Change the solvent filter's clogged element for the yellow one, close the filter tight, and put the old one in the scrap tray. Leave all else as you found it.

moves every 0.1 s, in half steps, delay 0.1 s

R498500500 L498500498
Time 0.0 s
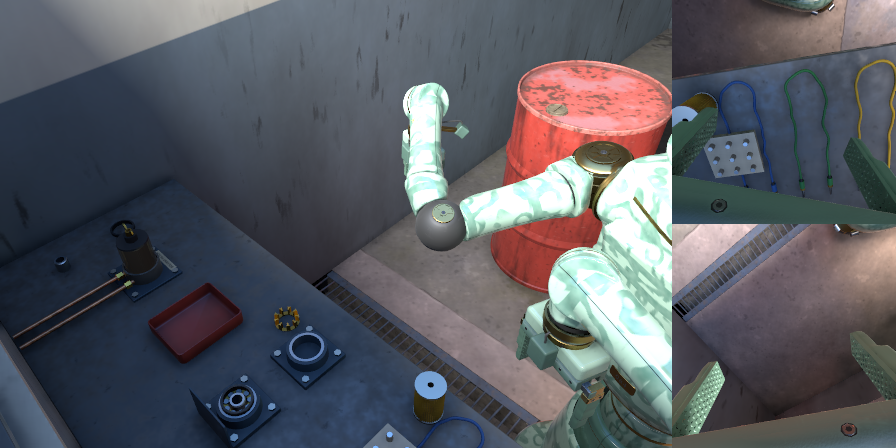C541 R537702507500600501537501407110e537671438 L565682362500600500536500407110e598639298

R498494500 L498494500e504486502
R498480500e506478500 L500480500e514458503
R500464500e512460499 L500464500e523436508
R502452500e514450499 L502450500e525426510
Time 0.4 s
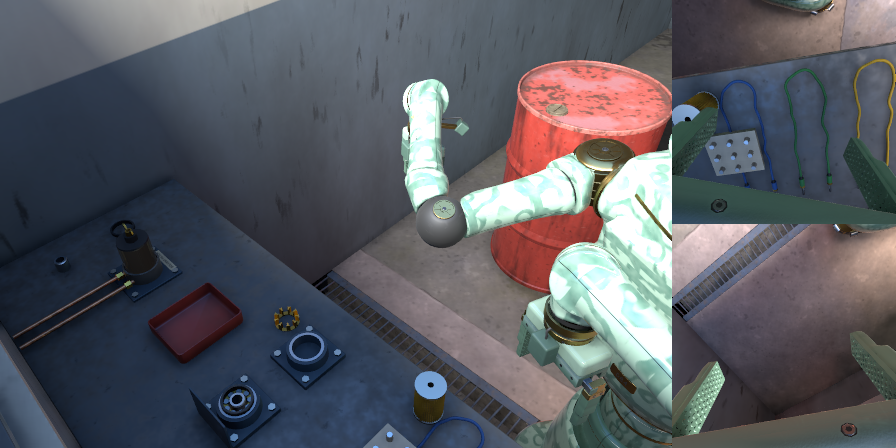C541 R537699507499600501536501407110e537669438 L565679362500600500536500407110e599635298

R500446498e514448501 L500446500e523428510
R496452498500500500500e514452501 L496452498e519438509
R496460498e514458501 L496460498500500500500e518446507
R498462498e514460501 L496462498e516448507
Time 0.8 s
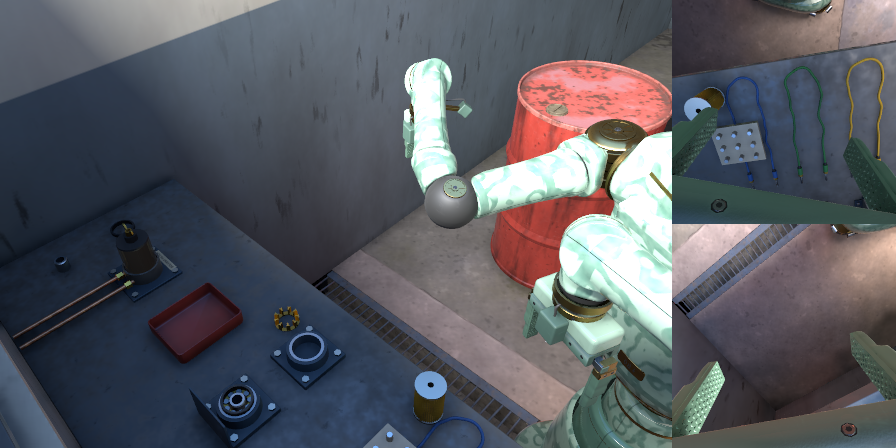C541 R537688507499600500537501407110e540658438 L565668362500600500536500407110e604620301

R498460500e514460501 L498460498e513448509
R496468500e514468501 L496468498e512452507
R496482498e512482501 L496484500e508466507
R496496498 L496498500e502486504
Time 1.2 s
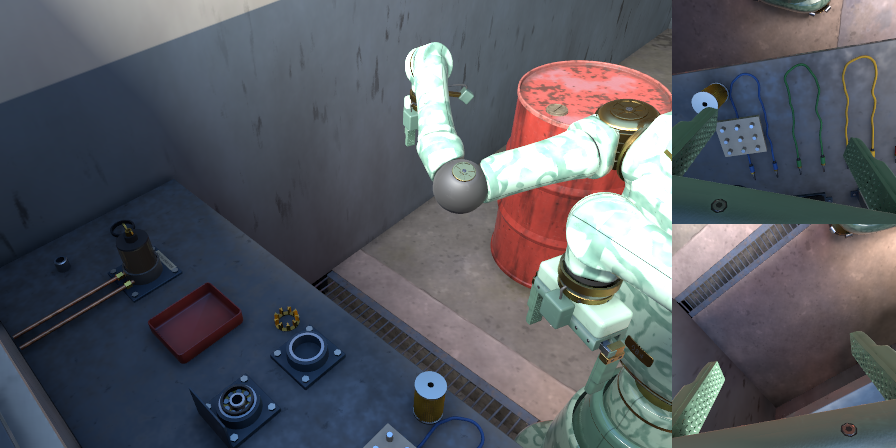C541 R537681507499600500536501407110e543649439 L565660362500600500536500407110e607609302

L496502498
hold
hold
hold
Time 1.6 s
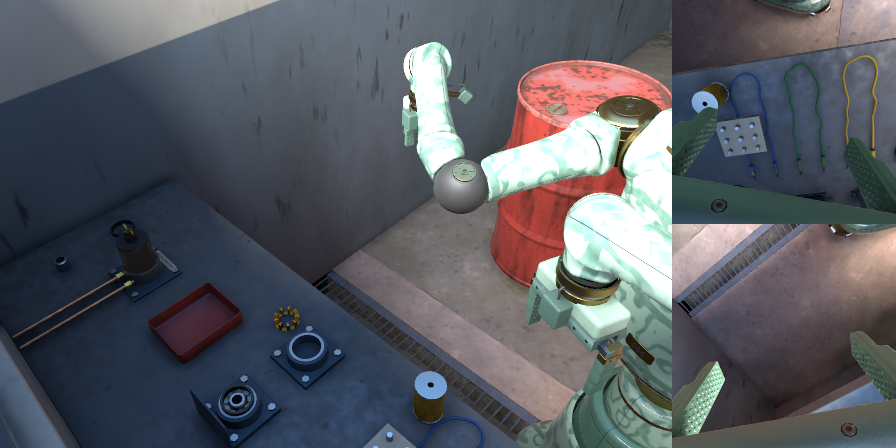C541 R537681507499600501537501407110e544649438 L565661362500600500536500407110e607608303

E490497
E467490
E433479
E400469
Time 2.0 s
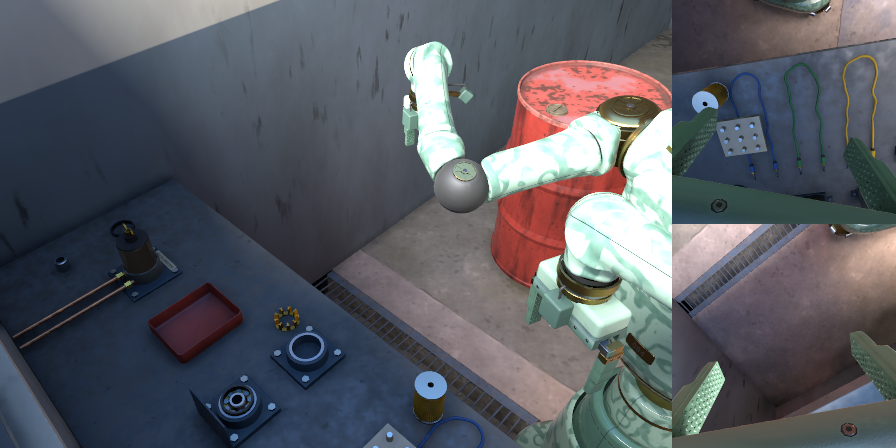C541 R537681507499600501537501407110e544649439 L565661362500600500536500407110e607607303

E376462
E367459
E374461
E396468
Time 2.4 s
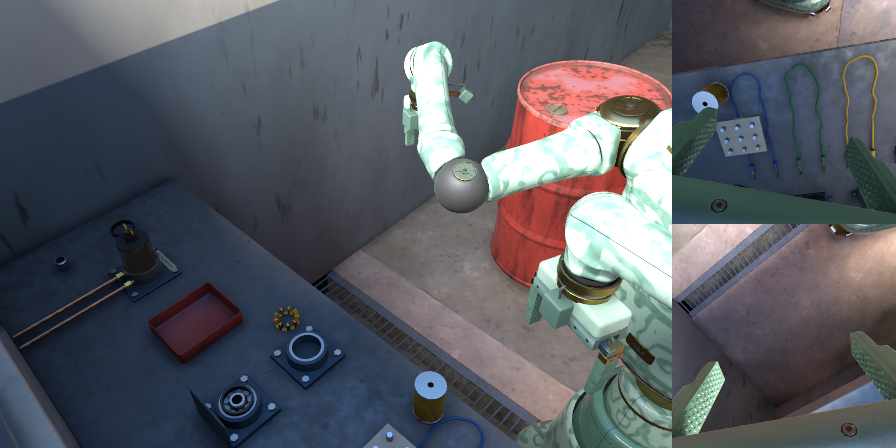C541 R537681507499600501537501407110e544649439 L565661362500600500536500407110e607607303

E431479
hold
hold
hold
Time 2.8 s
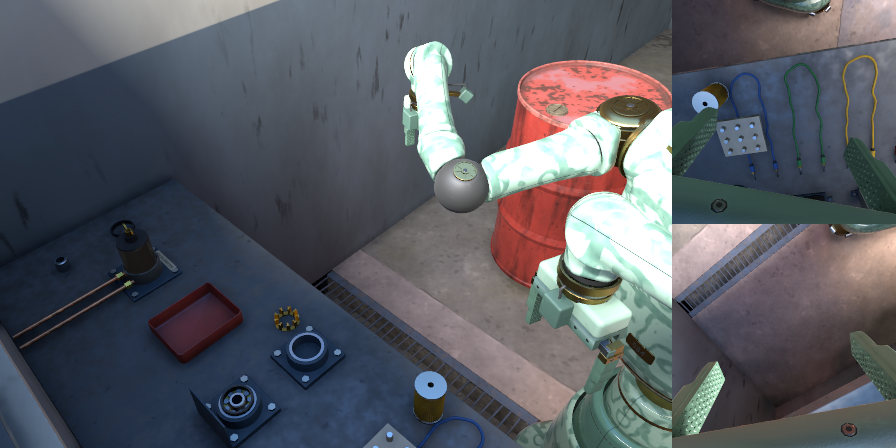C541 R537681507499600501537501407110e544649439 L565661362500600500536500407110e607607303

hold
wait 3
B500498503
B499493509
B499486517
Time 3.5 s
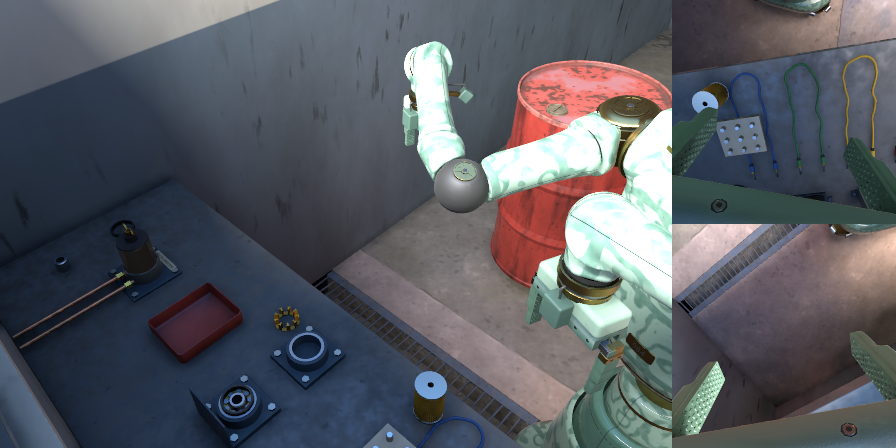C541 R537680507499600501537501407110e544649438 L565661362500600500536500407110e608607303

B499479525
B499473532
B499467539
B499462546
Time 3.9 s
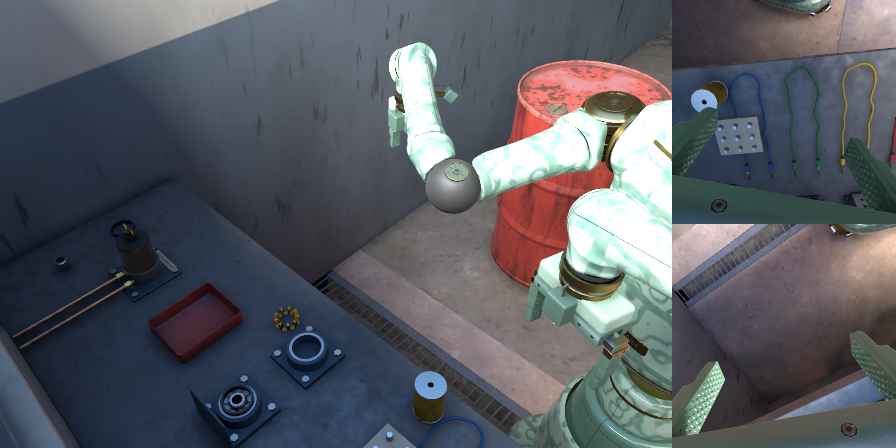C541 R528680507499600501543501410110e539649438 L566661363500600500542500409110e613607308

B498457552
B498454557
B499450560
B499448563
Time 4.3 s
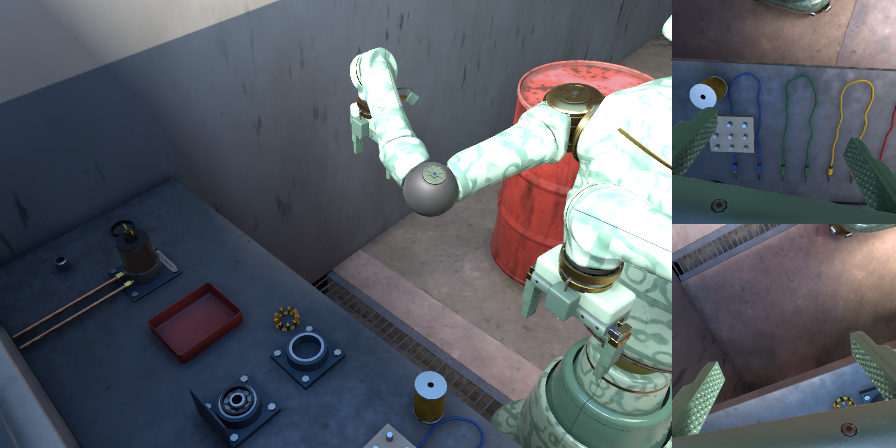C541 R508681503499600500556501417110e530649437 L567661367500600500556500417110e622607319

B499446565
B499445567
B499446566
B499447565
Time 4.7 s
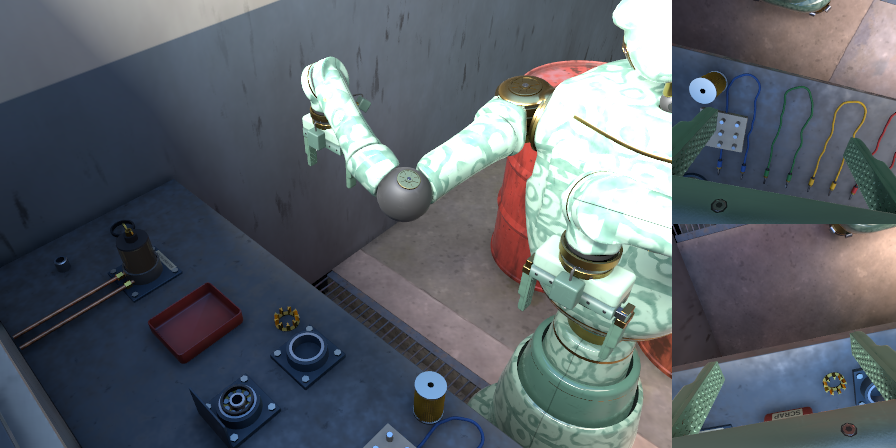C541 R484681494499600500571501430110e518649434 L568661372500600500571500429110e632607336

B499449562
B499451559
B499454555
B499459550
